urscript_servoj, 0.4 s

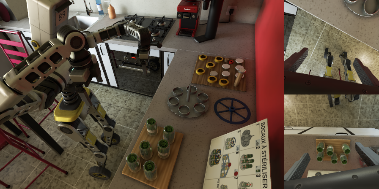R joints 157 49 -119 103 -45 106 -131, 330 -240 1298, 0 0 -100, 0 100 0, 110. L joints 89 42 -75 100 92 -104 58, 450 180 1087, 0 0 -100, 0 -100 0, 110. Torso joints 471. Base. Camera 615 -642 1725, -18 67 -73, 98 15 -10
servoj([2.7383, 0.8603, -2.0731, 1.7909, -0.7869, 1.8551, -2.2879]) # right
rq_move(0) # right
servoj([1.5532, 0.7281, -1.3146, 1.7390, 1.5992, -1.8163, 1.0135]) # left
rq_move(0) # left
set_torso([0.471])
set_base([0.000, 0.000, 0.0000])

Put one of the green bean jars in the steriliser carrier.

servoj([2.7389, 0.8619, -2.0730, 1.7909, -0.7870, 1.8564, -2.2886]) # right
servoj([1.5530, 0.7266, -1.3148, 1.7398, 1.5990, -1.8161, 1.0156]) # left
set_base([0.000, 0.000, -0.1148])
